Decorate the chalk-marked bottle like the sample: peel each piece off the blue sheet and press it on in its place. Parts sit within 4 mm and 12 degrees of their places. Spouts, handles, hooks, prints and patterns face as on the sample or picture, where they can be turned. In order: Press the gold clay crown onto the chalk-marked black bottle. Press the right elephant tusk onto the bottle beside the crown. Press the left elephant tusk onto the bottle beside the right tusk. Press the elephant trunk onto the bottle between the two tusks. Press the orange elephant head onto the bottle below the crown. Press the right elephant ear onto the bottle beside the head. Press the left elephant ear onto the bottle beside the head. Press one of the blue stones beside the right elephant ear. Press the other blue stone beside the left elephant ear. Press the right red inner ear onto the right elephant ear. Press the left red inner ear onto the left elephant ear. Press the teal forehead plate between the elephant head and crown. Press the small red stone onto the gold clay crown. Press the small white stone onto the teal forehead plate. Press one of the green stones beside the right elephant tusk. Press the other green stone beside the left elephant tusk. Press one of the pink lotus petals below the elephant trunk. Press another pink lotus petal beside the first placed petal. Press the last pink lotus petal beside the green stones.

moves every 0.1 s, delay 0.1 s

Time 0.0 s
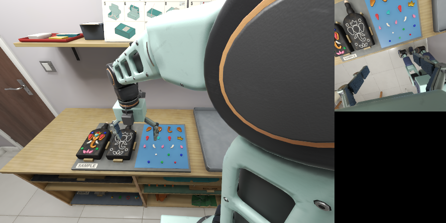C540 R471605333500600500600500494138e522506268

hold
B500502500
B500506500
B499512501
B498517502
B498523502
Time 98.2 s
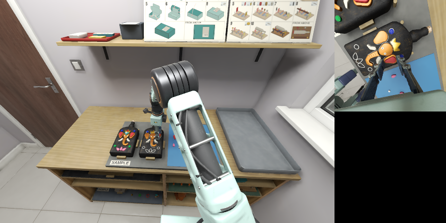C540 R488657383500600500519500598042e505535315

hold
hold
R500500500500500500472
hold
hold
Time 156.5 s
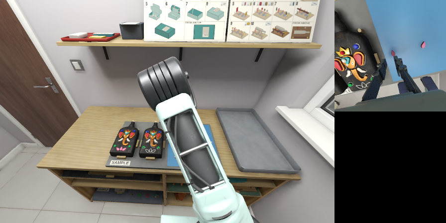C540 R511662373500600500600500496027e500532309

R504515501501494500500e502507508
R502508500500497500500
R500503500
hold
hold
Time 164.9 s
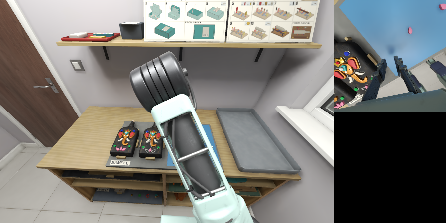C540 R516659367500600499591500457028e499529306

R547513512501516499500
R543514511500515499500
R535513509500513500500
R525511506500510500500
R514507503501506499500
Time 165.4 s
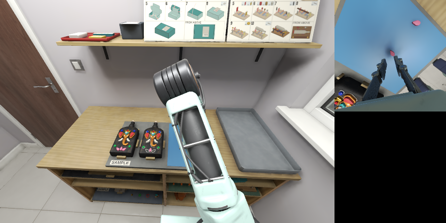C540 R540666373500600499575500434028e508536318

R506505502501504499500
R502503500500502500500
R500501500
hold
hold
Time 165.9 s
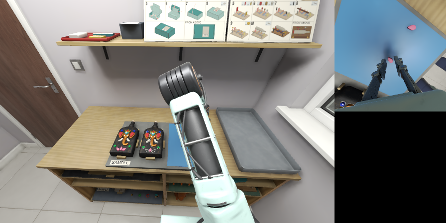C540 R544668374500600500570500428028e510538321

hold
hold
R500504500
R500508501500499500500
R501510501
R501510500
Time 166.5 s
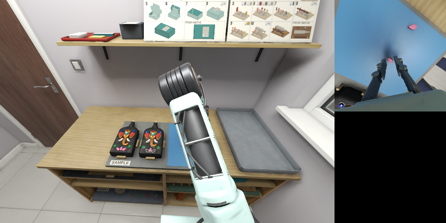C540 R544670374500600500570500429028e510539321

R500507500
R499505500
hold
R500502500
hold
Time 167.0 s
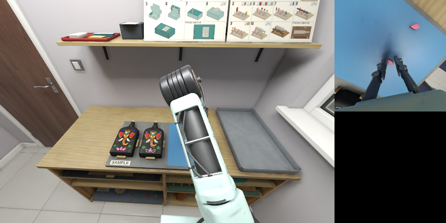C540 R544673374500600500571500429028e510541323

hold
R500501500500500500497
R500500500500500500492
R500499500500500500494
R500499500500500500490
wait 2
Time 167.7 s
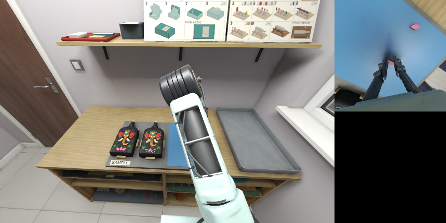C540 R544672374500600500571500429018e510541323

hold
hold
R500500500500500500495
R500500500500500500504
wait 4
R500496500500502500500
R498491499500504500500
R489487497500507500500
R479484494500509500500
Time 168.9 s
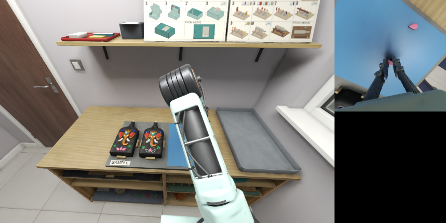C540 R544671374500600500568500427015e509540322

R468482491500510500500e475490479
R459481488499510500500
R454482487499510499500
R454484487499510499500
R452486486500510500500
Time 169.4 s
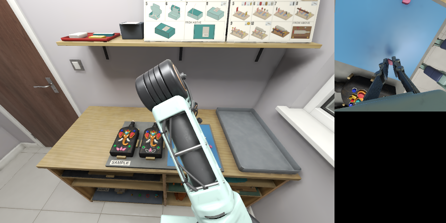C540 R526661369501600500554500416015e497534309

R452487486500510500500
R453489486500510500500
R453491487499510501500e478500474
R453493487499511501500
R455496487500510500500
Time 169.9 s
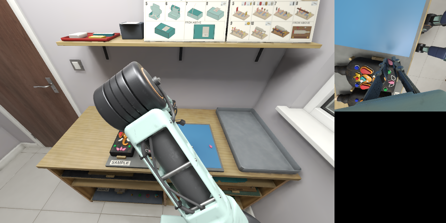C540 R499654361500600500537500407015e485531294

R464502489500509500500
R474506492500507500500
R486507497500504501500
R495506499500502501500
hold
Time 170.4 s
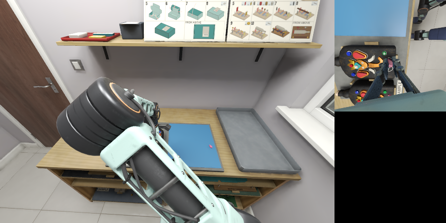C540 R482655356501600500523500403015e477533286

hold
hold
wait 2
R500502499
R500504499
R501507499
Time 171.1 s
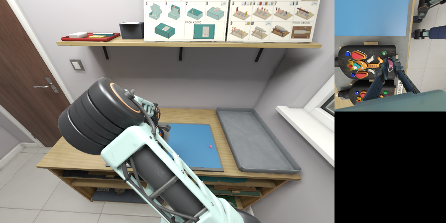C540 R482656356500600500522500402015e477534287

R501509500
R500508500
R500505500
hold
hold
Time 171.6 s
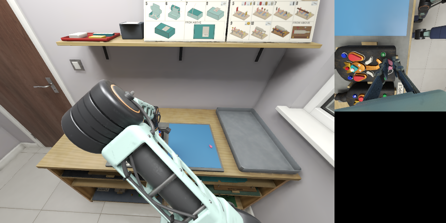C540 R482660356500600500522500402015e476535288

R500501500500501499510
R500501500500501499505
R500501500500500500500
hold
R500498500
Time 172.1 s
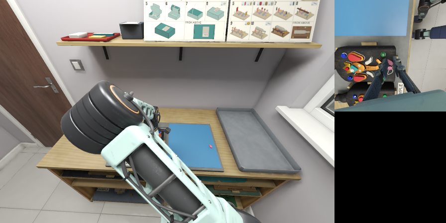C540 R482660356500600500521500402020e476535288

R500493500
R500491500500500500480
hold
hold
R500500500
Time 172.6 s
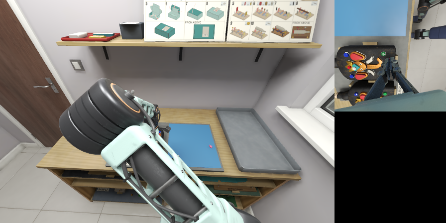C540 R482657356500600500521500402000e477534287

R500502500
R500507500
R500509500
hold
hold
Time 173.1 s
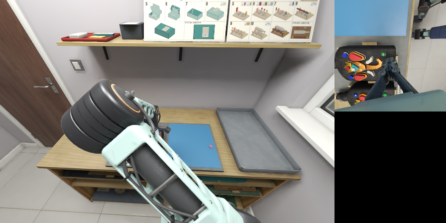C540 R482659356500600500521500402000e476535288

R500491500
R503480501500499500500e504491491
R518481503500493500500
R534493506500486500528
R545501510500477500500
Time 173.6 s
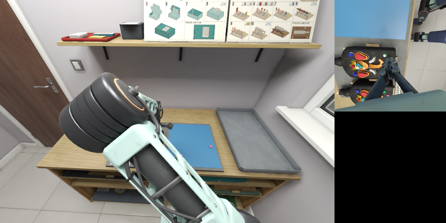C540 R488653357500600500529500404000e479531286

R549504509500470500500
R551505509500466500500
R551506509500464500500
R550506510500464500500e530497524
R550507510500464500500e530499523
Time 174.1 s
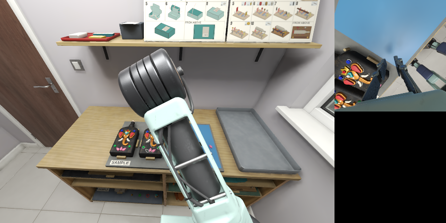C540 R515655362500600500577500437028e495526299

R551508509500463500500e534500522
R551508509501463500500e536501521
R550508509501463500500
R550508509500463500500
R551509509500463500500
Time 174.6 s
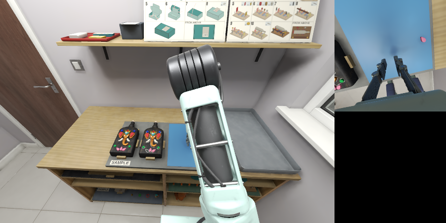C540 R542660367500600500600500501028e514527311

R550510510501463500500
R548511509501463500500
R544511508501465500500
R536510507501470500500
R526509505501476499500
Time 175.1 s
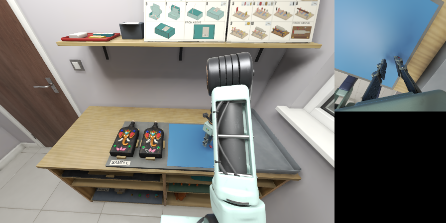C540 R568666371500600500577501563028e536531320

R514506503501485499500e509506504
R506504501500492500500
hold
R500501500
hold
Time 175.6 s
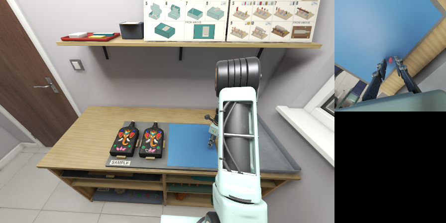C540 R574668372500600500563500578028e543534322

hold
hold
R500504500
R500508500
R500510500
R500510500
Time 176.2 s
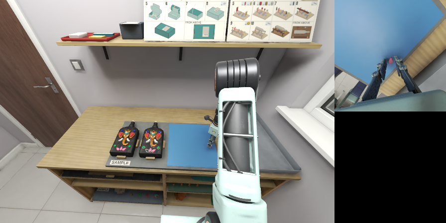C540 R574670372500600500563500578028e543535323

R500508500
R500505500
hold
hold
R500500500500500500497
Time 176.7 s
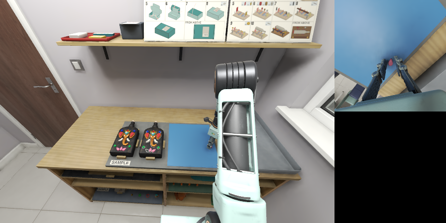C540 R574673373500600500563500578028e544537324

R500499500500500500493
hold
R500499499500500500489
hold
R500500500
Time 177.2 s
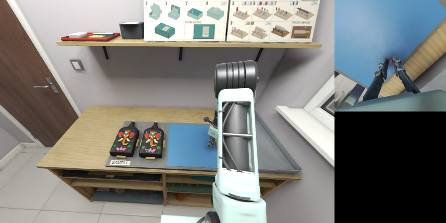C540 R574673372500600500563500578016e544536324

hold
R500500500500500500495
R500500500500500500504
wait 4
R500496500500499500500
R497492500500498500500
R488489498500497500500
R477487496500496500500
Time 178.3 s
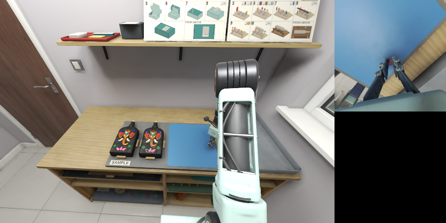C540 R574671372500600500562500578015e543535323

R464486495500495500500
R455486493499495500500
R449487492499495500500
R447488492499495500500e471487485
R447489491500495500500e471489485
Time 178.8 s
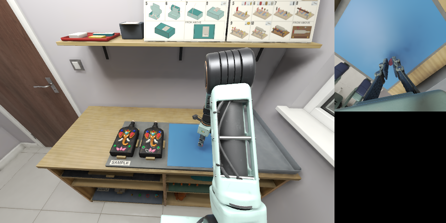C540 R553664369501600500555499584015e532527316

R447489491500495501500e474490484
R447489492500495501500
R447491492499496500500
R446492491499495500500
R446492491500495500500
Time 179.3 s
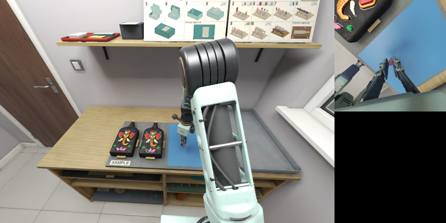C540 R524658365501600500547500588015e518523307

R447492492500495501500
R446493492500495501500
R446495491499495501500
R446497491500495500500
R449499492500495500500e476506492
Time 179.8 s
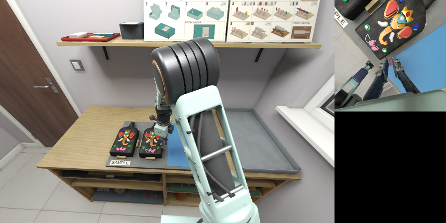C540 R494654360500600500539500592015e507522300

R453500493500495501500
R463503494500496501500
R474506496500497501500
R485506498
R494505499500499500500
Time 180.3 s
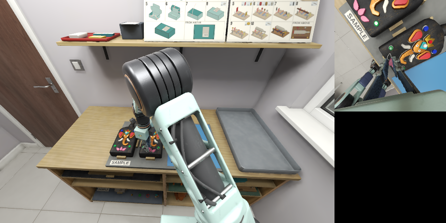C540 R472655357500600500531500595015e497525298

hold
R500501500
hold
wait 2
R500502501
R500504502500501500500
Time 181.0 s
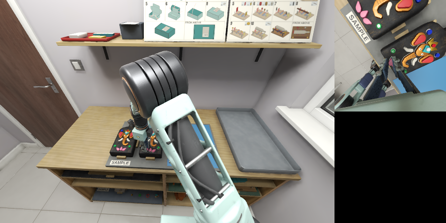C540 R470657356500600500530500595015e495526298

R500507501
R500508500
R500507500
R500504501
hold
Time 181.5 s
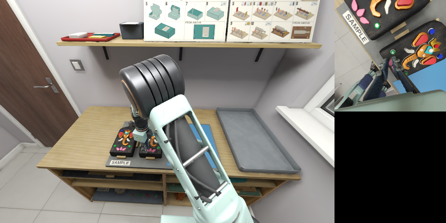C540 R470660357500600500531500595015e494528300

R500501500
hold
hold
R500501500500500500510
R500501500500500500506
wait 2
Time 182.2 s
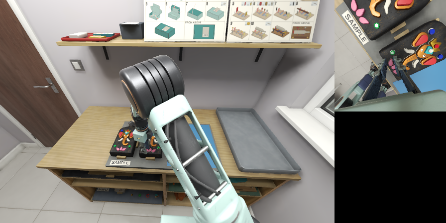C540 R470660357500600500531500595021e494528300

R500497500
R500492500
R500491500500500500479
hold
hold
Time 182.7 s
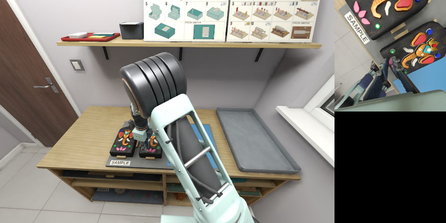C540 R470657357500600500531500595010e495527299

hold
R500503500
R500508500
R500508500
hold
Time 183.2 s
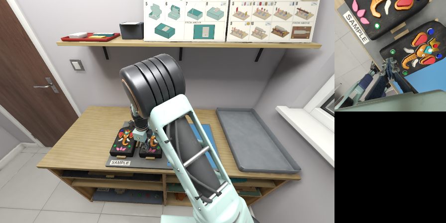C540 R470659357500600500531500595000e495528300

R500505500
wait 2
R500491500
R499477501
R497466507
R495463513500500500540
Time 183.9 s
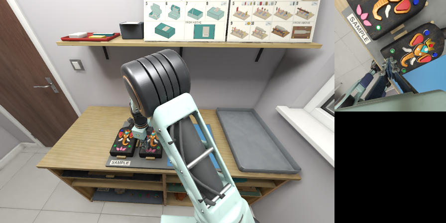C540 R470652357500600500531500595000e496525298

R493463518500500500540e503495495
R492464519500500500540e501498498
R491465520499500500540e501501502
R492467520499500500540e500503504
R493473518500500500540
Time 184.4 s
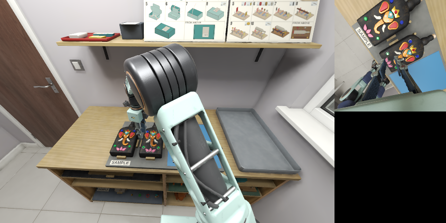C540 R466632367500600500531500595038e498523296

R493480515500500500540
R496490511500500500540
R498498506500500500540
R499501502500499500540
R499500500501499500536
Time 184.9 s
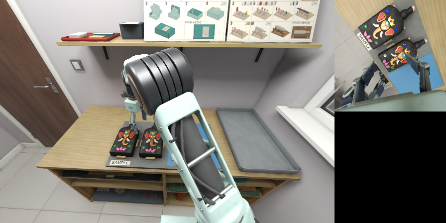C540 R464625373500600499531500595109e498525299

hold
hold
hold
hold
hold
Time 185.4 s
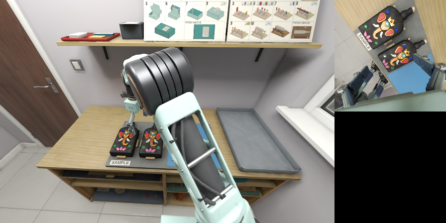C540 R463625373500600500530500595138e498525298

hold
hold
hold
hold
hold
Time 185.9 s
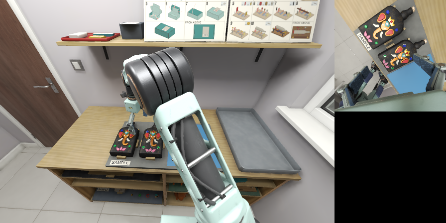C540 R463625373500600500530500595138e498525298

done
